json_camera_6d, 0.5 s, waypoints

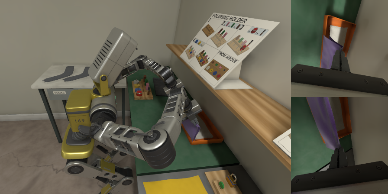R 252 128 734, 54 65 53, 83 -52 -21, 2. L 220 7 912, 54 65 53, 83 -52 -21, 2. Base. Camera 661, 8 -83 -55
{"right": {"position": [0.252, 0.128, 0.734], "rotation": [-0.143, -0.553, 0.821, 0.828, -0.522, -0.208], "gripper": 0.002}, "left": {"position": [0.220, 0.007, 0.912], "rotation": [-0.137, -0.559, 0.817, 0.830, -0.516, -0.214], "gripper": 0.002}, "base": [0.000, 0.000, 0.000]}

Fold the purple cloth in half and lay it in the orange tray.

{"right": {"position": [0.311, 0.104, 0.780], "rotation": [-0.149, -0.554, 0.819, 0.631, -0.691, -0.353], "gripper": 0.001}, "left": {"position": [0.276, -0.017, 0.957], "rotation": [-0.152, -0.561, 0.814, 0.635, -0.687, -0.354], "gripper": 0.000}, "base": [0.000, 0.000, 0.000]}
